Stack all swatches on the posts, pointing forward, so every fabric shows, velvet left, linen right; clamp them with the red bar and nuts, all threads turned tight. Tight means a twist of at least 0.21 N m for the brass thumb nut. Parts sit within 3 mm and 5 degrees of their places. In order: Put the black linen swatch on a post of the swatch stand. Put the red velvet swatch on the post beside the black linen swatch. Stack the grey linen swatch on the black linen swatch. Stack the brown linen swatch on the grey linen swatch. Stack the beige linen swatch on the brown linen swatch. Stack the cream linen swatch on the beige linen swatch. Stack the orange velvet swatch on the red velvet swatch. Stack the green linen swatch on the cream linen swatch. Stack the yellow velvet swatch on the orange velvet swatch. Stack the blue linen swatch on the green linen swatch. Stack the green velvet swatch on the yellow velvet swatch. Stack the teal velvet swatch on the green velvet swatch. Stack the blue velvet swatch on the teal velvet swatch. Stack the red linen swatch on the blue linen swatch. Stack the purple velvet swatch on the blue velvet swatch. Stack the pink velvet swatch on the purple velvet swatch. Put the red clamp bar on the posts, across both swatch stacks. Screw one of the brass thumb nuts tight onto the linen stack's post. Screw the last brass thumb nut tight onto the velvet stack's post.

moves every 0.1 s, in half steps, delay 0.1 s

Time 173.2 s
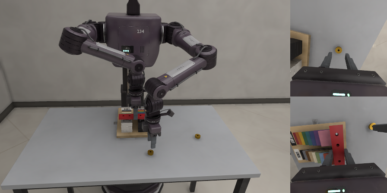C528 R489654478500600500508500400035e427550458 L510665438500600500526500403043e567568475

R499502502
hold
hold
hold
R501502503502500501500 L499506502
R501508503503500499500 L499514502
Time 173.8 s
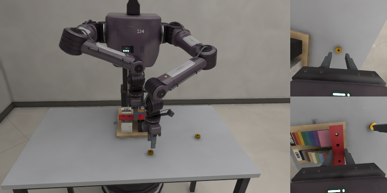C528 R489654478500600500508500400035e427551458 L510665438500600500526500403043e567568475

R499514502 L499530502
R497518501 L497542501
R499516502 L497550503
R499510502 L499548502499498502500
R499504502 L501534503
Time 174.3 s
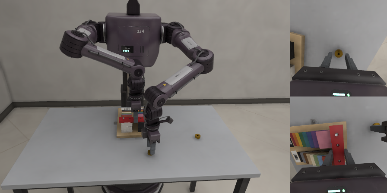C528 R489659478500600501508501400035e428554458 L510677438500600500526500403043e564575475

L499518502500500500500
L497508503
L499502502
hold
hold
